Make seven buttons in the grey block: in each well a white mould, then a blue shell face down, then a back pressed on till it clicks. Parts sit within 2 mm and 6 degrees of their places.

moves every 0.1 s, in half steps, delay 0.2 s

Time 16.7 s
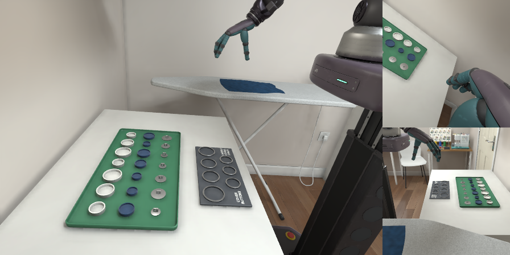C526 R541526468500600500400500503096t515488623i521606624m504606625r487607622l472604602e618411435

hold
R500500498m500498500
Ri498500500m500481499r500489501l500498501
Ri496500500m500456485r500458494l502476507
Ri495500500m502444462r502436467l506446496
Rm502457456r503447447l507438468
Ri498500500m502481467r502475452l504460454
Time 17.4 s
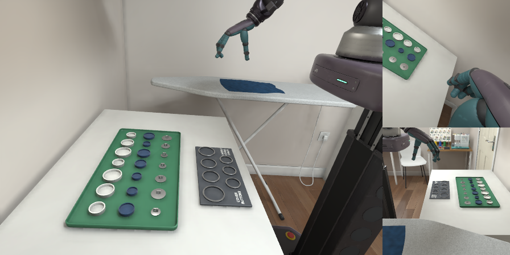C526 R540527468500600500400500503081t515488623i518606624m504563611r488565615l474579609e618411435

Rm501495486
Rm500498493l501500485
Rm500500495r500500498l501500497
R502504500l501500498
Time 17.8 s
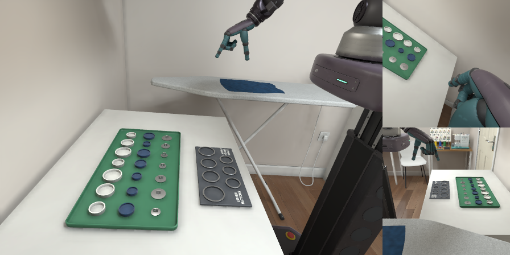C526 R540527468500600500400500503071t515488623i516605624m506544579r490540568l478539564e618411435

R502518500e500518500
R502536500l501500498e500536502
R502552498l500500498e501552504
R500558498e501556504
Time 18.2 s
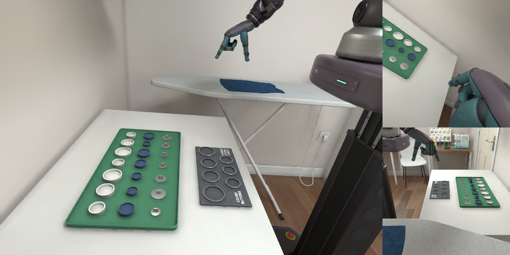C526 R541528468500600500400500503072t515488623i516605624m506544574r490540567l479539562e618412436

R500554498e500554500
R500538498e499544492
hold
hold
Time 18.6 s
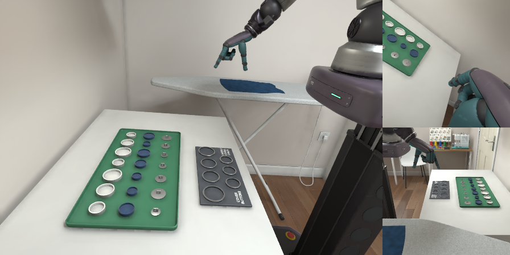C526 R541538468500600500400500502072t515488623i516605624m506544574r490540567l478539560e618422436

R502502500
hold
hold
hold
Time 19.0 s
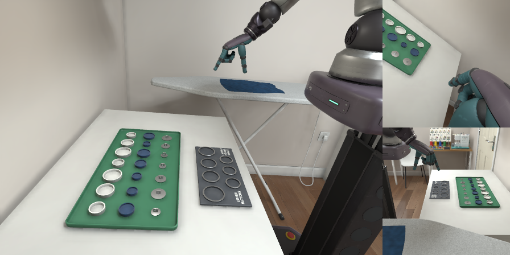C526 R541539468500600500400500502072t515488623i516605624m506544574r490540567l478539560e618424435

R487504492500494500500t500504501i499496501
R471510482500488500500t500512501i499489501
R447520471500478500500t500511501i500489501
R428526462500472500500t500513500i500487500
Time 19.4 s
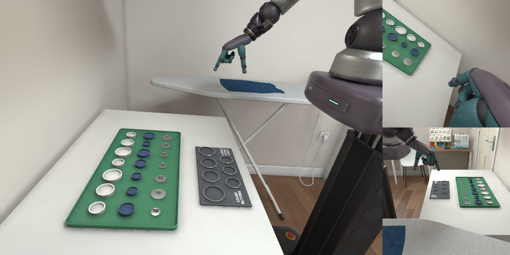C526 R540539468500600500400500501069t515490624i515603625m506544574r490540567l478539560e618424436

R408534453500464500500t500503500i500498500
R395540445500458500500t500516501i500484501m500500499r500501498l501500498
R388542440500454500500t500505500i500496500m500499500r500500499l501500499
R386544438500452502500t500521499i501480499m500500499r500500498l500500498
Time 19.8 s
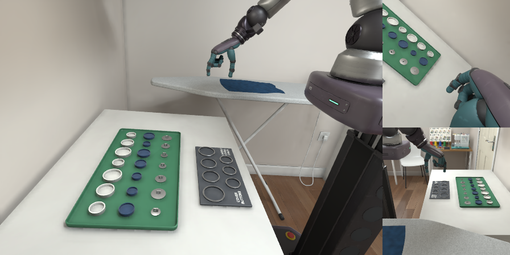C526 R528544462500600500401500485050t515502624i515591625m506544574r490540567l478539560e611428442

R384544438500452502500t500498499i500503499m500500501r500500501l500500501
R386544438500452502500
R392540441500456500500t500491500
R403536446502462500500
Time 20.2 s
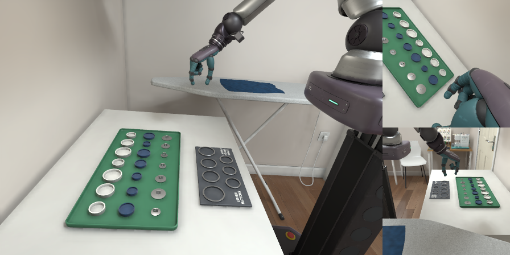C526 R509551453500600500409500459031t515515624i515579625m506544574r490540565l479539559e596437451

R421530455502474500500
R438522465
R465512479500494502500
R484506488
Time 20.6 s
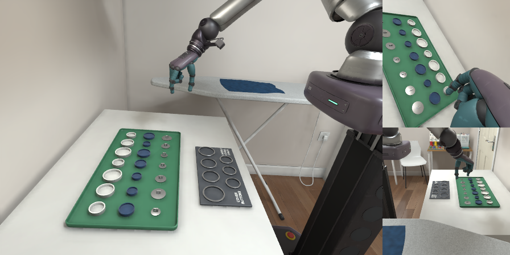C526 R493557445501600500419501441041t515508624i515585625m506544574r490540566l479539560e579446454

hold
R500500498
hold
hold
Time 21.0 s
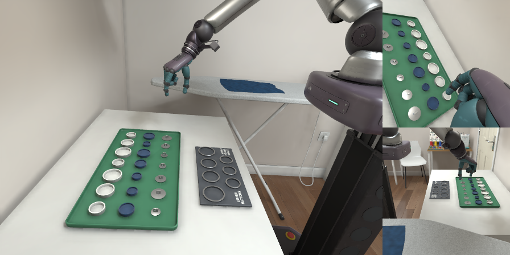C526 R489559443500600500420500440042t515508624i515585625m506544574r490540566l479539560e575449454

hold
hold
R504496499
hold
hold
R504498497
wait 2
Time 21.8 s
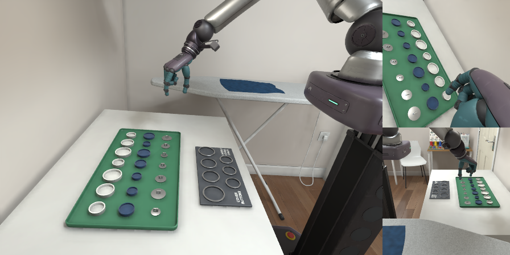C526 R490558443500600500420500440042t515508624i515585625m506544574r490540566l479539560e575449454

hold
R494504487
R486512472
R472522450500502500500
R461530431
R451538412500504500500
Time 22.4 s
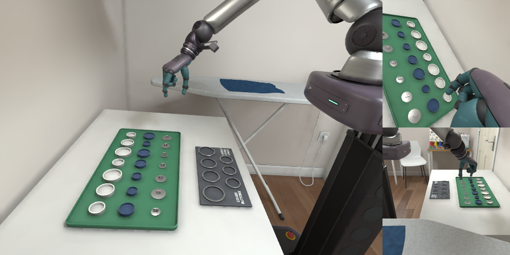C526 R487560439500600500420500440042t515508624i515585625m506544574r490540566l479539560e573449453

R445544399500504500500
R439550392500504500500
R439552390500504500500
R439554390500504502500
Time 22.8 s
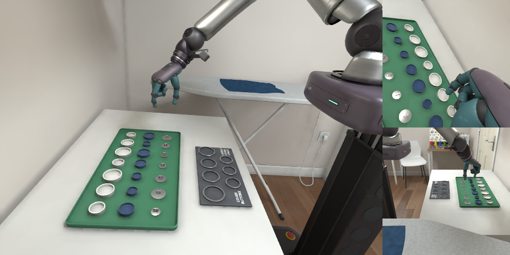C526 R478567424500600500419500442042t515508624i515585625m506544574r490540566l479539560e561454448

R437552390500504502500
R439554390500504502500
R439554390500504502500
R439558390500504500500
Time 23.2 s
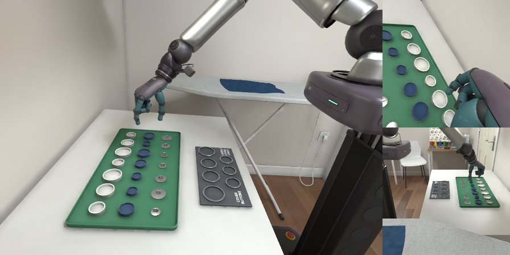C526 R468576407500600500417500444042t515508624i515585625m506544574r490540566l479539560e548460439

R439558392500504500500
R442560395500504502500
R445562399500504502500
R453560416500504502500
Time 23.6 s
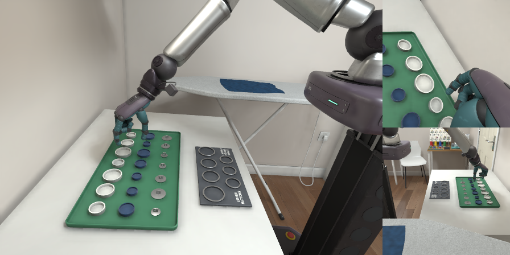C526 R458585391501600500416500445042t515508624i515585625m506544574r490540566l479539560e538467430

R463552431
R475542455
R486530474500502502500
R495518491
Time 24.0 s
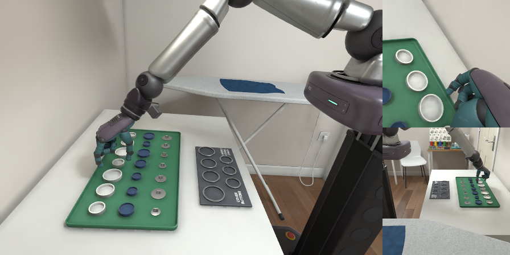C526 R451594378500600500415500447042t515508624i515585625m506544574r490540566l479539560e529476417

hold
R500500500500500500500
hold
hold
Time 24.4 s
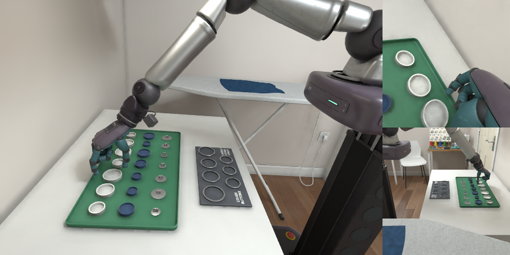C526 R449597375500600500415500447042t515508624i515585625m506544574r490540566l479539560e527480413

hold
R502502502
R504506501
R505510503
R505512503
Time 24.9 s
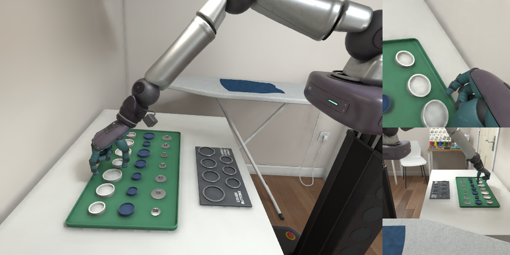C526 R449597375500600500415500447042t515508624i515585625m506544574r490540566l479539560e527480413

R503514504
R503514504
R502512502
R502512502
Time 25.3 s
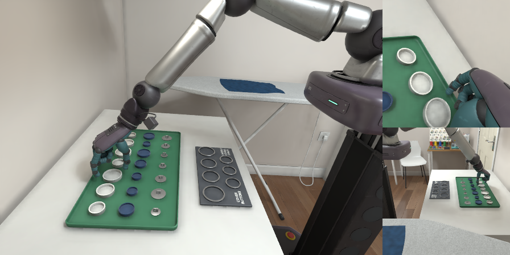C526 R449600376500600500415500447042t515508624i515585625m506544574r490540566l479539560e527482414

R502514500
R502514500
R502514500
R502512500
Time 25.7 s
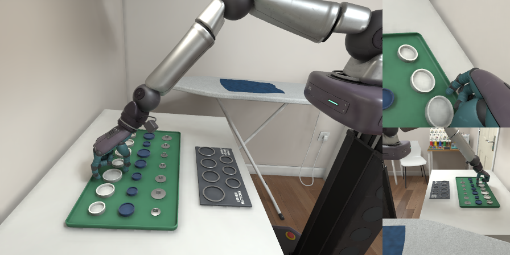C526 R449602376500600500415500447042t515508624i515585625m506544574r490540566l479539560e526484414

R502514502
R502498502
hold
Ri500501501
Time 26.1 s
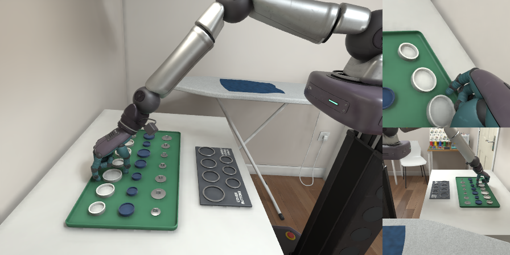C526 R449603376500600500415500447042t515507624i515585625m506544574r490540566l479539560e526486414

hold
hold
hold
R502498500t500505500i500497500
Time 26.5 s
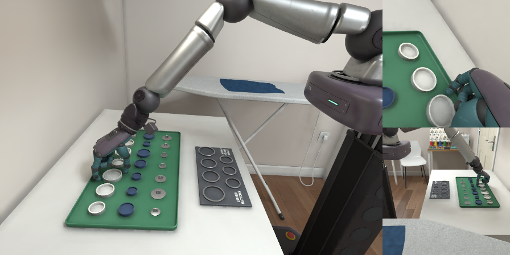C526 R449603376500600500415500447042t515508624i515585626m506544574r490540566l479539560e526486414

hold
hold
Rt500504500i500497500
Ri500496500
Rt500503500
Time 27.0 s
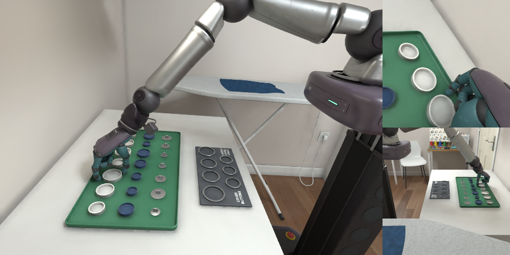C526 R449603376500600500415500447036t515512624i515584626m506544574r490540566l479539560e526485414

Rt500503500i500496500
Rt500503500i500496500
Rt500504500i500495500
Rt500501500i500498500
Rt501506499i501494499m500500498r500500498l500500498
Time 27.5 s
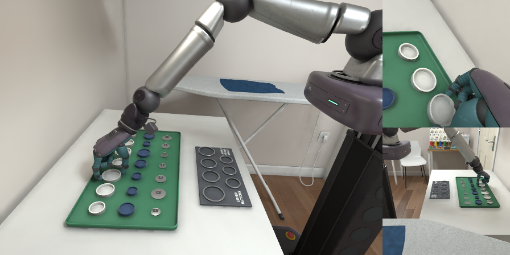C526 R449603376500600500415500447031t515516624i515580626m506544574r490540566l479539560e526485414

Rt501508499i501492499m500500497r500500497l501500497
hold
R502496500t500509499i501491499m500500497r500500497l501501497
R502486500m500500497r500500497
R506472499m500500497l501500498
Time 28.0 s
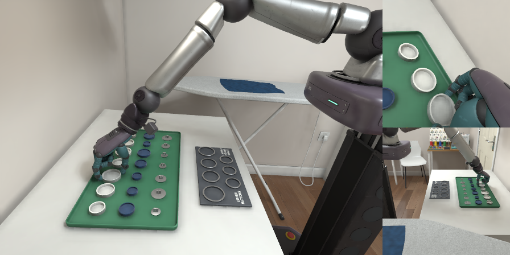C526 R449603376500600500415500447030t515517624i515580625m506544572r490540563l479539557e526485414

R520460499500498500500i500491499m500500497r500500497l500500498
R542454496500496500500
R573456489498494498500m500500497r500501497l500500498
R599458485498492498500
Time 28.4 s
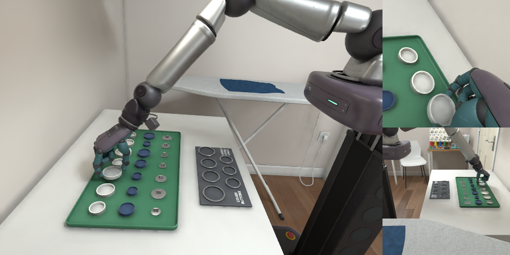C526 R451599376500600500415500447030t515517624i515579625m506544568r490540560l479540554e527482415

R617464483495492497500m500500497r500501498l500501498
R625470482495490497500
R627476481495490497500m500501498r500501498
R629480481495490497500
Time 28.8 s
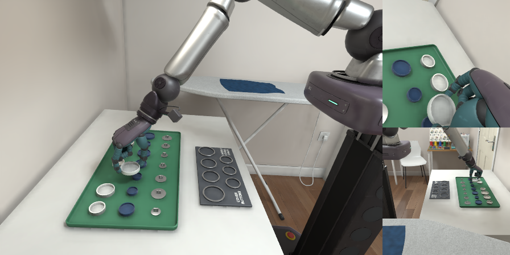C526 R466592373501600498417500444030t515517624i515579625m506544565r490541558l478540552e532472421

R631482481497490496500m500501499r500501499l500501499
R631486481497490496500
R630488479497490496500r499502499
R628492479495492497500
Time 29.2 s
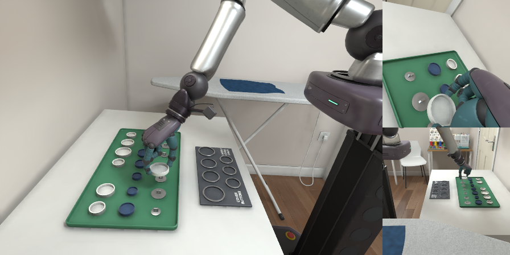C526 R490589369503600497421500438030t515517624i515579625m506545563r490542556l478541551e539466432

R626496479495492497500e525508543
R625500482495492497500e523518545
R609506482497492496500e516524538
R589510487498492498500e510526529
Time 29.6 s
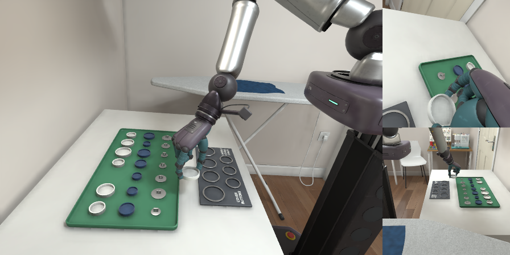C526 R508588366504600495424500435030t515517624i515579625m506545563r490543556l478542551e543465437

R561514491e503526520
R540514494
R520510497
R510506499500500498500
